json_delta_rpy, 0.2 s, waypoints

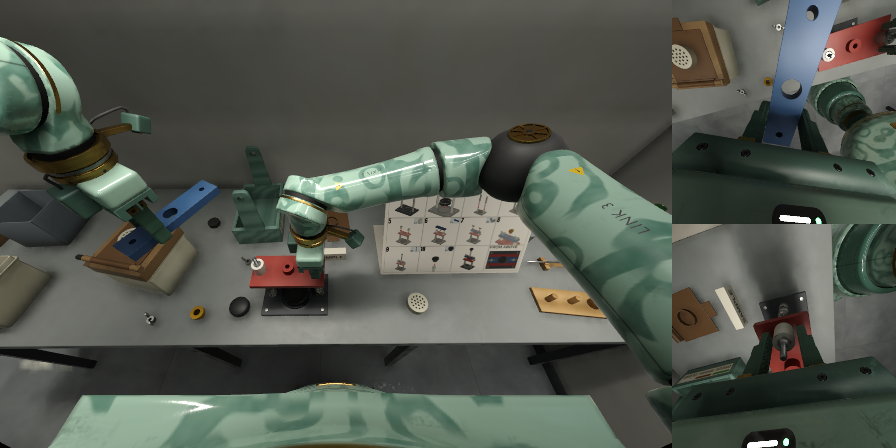R 375 46 957, 0 -1 -100, -100 0 0, 35. L 345 295 1135, 0 0 -100, -48 -88 0, 39. Base. Head 0 52. Camera 122 0 1428, 62 0 -78, 0 -100 0

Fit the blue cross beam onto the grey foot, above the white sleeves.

{"right": {"position": {"x": -0.4, "y": 0.1, "z": -0.2}, "grip": 0.40}, "left": {"position": {"x": -0.1, "y": -0.3, "z": 0.9}, "rotation": {"roll": -0.1, "pitch": -0.2, "yaw": 0.0}, "grip": 0.27}, "base": {"forward": 0.0, "left": -0.2, "turn_left": 0.0}}
